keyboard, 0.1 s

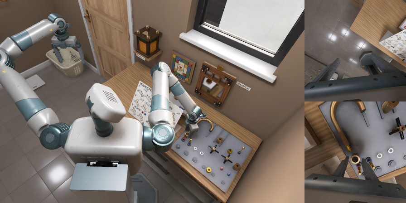R 293 1213 686, 0 100 0, 22 0 -97, 52. L -492 766 941, 0 100 0, 100 0 -2, 128. Base. Camera 1279, 2 78 63, 100 -2 0

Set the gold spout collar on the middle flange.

R> f4
